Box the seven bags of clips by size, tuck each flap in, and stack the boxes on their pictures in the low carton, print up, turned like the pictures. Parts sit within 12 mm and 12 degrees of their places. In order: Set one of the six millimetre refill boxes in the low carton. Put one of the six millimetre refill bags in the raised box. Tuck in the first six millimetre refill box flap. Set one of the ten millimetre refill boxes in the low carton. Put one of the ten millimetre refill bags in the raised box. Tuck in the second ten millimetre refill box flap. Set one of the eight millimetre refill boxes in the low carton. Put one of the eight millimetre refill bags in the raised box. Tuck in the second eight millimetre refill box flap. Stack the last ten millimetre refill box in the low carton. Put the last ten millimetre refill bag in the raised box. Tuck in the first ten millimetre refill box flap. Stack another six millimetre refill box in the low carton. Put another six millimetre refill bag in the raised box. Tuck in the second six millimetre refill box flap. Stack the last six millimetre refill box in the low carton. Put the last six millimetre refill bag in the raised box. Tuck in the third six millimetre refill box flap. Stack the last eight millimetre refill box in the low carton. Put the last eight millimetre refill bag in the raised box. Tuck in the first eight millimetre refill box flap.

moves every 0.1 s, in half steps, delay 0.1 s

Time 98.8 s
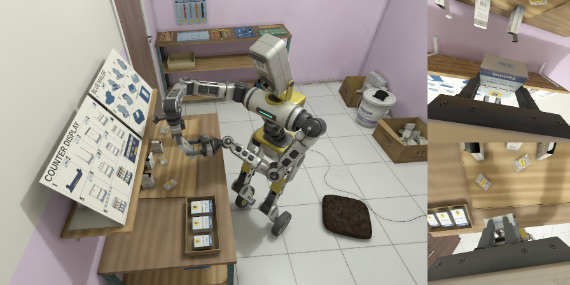C544 R446707468504600501482500598020e452671537 L451721469402500482518500402067e566748451

R472482519500504510500e505476518 L508510471
R467506543502510528500e504478550 L516514443
R465530566503516548500e501498574 L523516416500500497500
R465548581502520560500e502516584 L527520399503500482500
R464556585500522569500e505524582 L529522393504502463500
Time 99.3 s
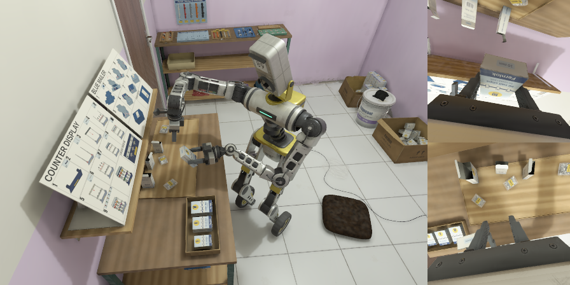C544 R437708479478597503491495599044e453668546 L455724455402502482518500402067e571749442

R464560585496522571500 L531528394506504446500
R467562582494520567500 L532534400509506435500e500414385
R468570583494514547500 L533540405510506431500
R467580582496506527500 L534548407510506431500
R459588576 L534562417510508431500
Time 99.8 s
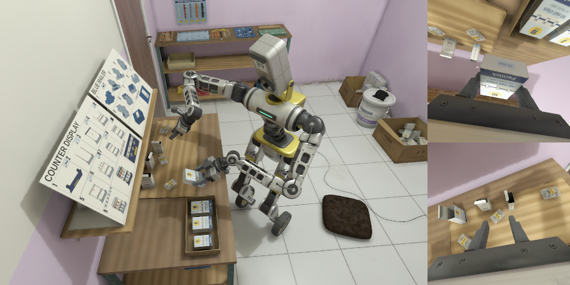C544 R427729504431572507511500599044e457680571 L465734424420559488513498401067e573727410

R451590566500500503500 L532574430510508434500
R445582547 L525580454510506448500
R446568528 L516578477506504467500
R458548514 L507562493502502484500
R471530506 L501542498
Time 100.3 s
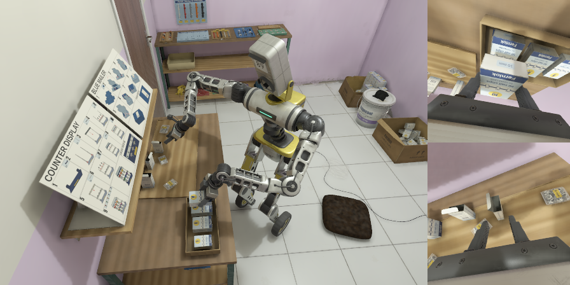C544 R415748515430571508511500599044e461686579 L471752413449586496508500400067e569721408

R484516501 L500520500
hold
hold
hold
hold
R486514500 L500510500501500498500
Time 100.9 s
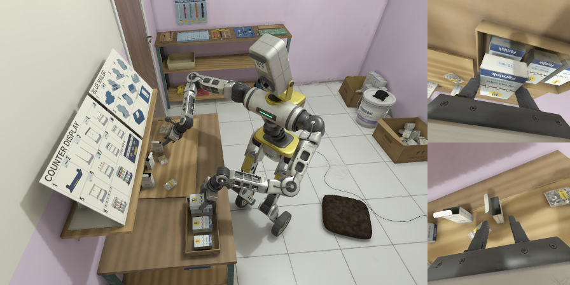C544 R412751515430571508511500599044e460687578 L471756413449586496508499400067e569722409

R471530499 L500522500
R463540501 L499530502
R462540502 L500530500
R470528504 L500520500
R484516501 L500512500
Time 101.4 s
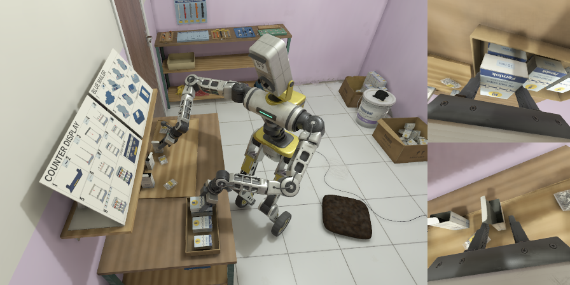C544 R404759516430571508511500599044e458688575 L471762413450587496508500400067e569724410

R494506501
hold
hold
R500500500500500500477 L500500500500500500513
hold
hold
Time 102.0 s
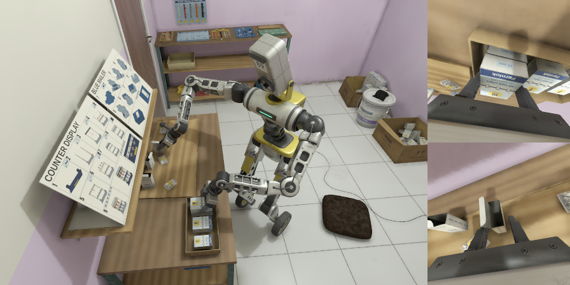C544 R403760516430571508511500599027e458689574 L471763413450587496508500400080e570725410

hold
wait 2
R510488500 L500484500
R524476497 L500462503
R542456496 L503432507
R557442492497502498500 L507410515500500500492e491462481
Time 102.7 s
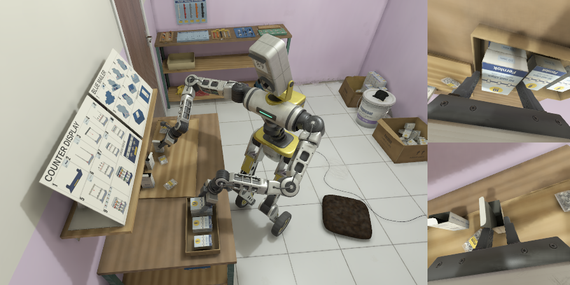C544 R405758516430571508511500599024e458688575 L471760413450587496508500400080e569724410

R564442482483516483500 L517408542
R564452472470530466500 L530420572500504503500
R559462466464542455500 L537440597495518514500
R554468462463550449500e493480483 L537454610488532531500
R550470457467554447500e487480476 L532468618480546545500
